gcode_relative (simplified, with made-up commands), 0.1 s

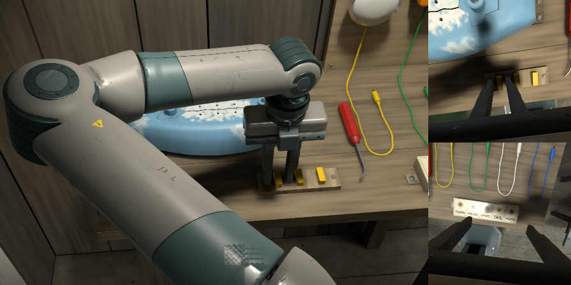R 486 -192 153, 0 0 -100, 0 -100 0, 128. L 496 238 29, 0 0 -100, 0 -100 0, 28. Camera -53 378 770, 65 -3 -76, -7 -100 -2

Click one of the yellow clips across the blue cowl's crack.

T2 G91 G1 X0.0 Y0.0 Z0.0 A0.0 B0.0 C0.0 S0.0
